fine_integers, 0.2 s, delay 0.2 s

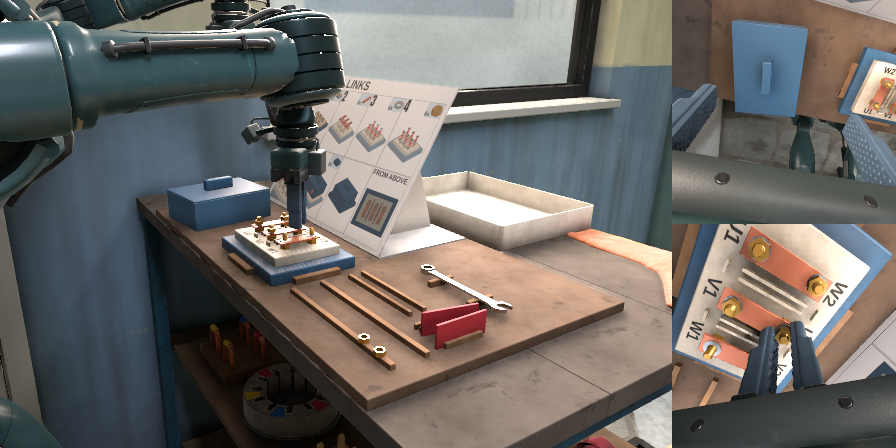R 495 72 78, 0 0 -100, 72 69 0, 13. L 498 321 266, 0 0 -100, 0 -100 0, 110. Base. Camera 79 -711 355, 50 81 -31, 85 -53 0
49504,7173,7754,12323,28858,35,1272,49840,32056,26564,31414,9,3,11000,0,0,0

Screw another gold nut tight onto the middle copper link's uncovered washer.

49514,7184,7773,23490,20863,10,821,49841,32057,26564,31414,8,2,11000,-10,-19,0
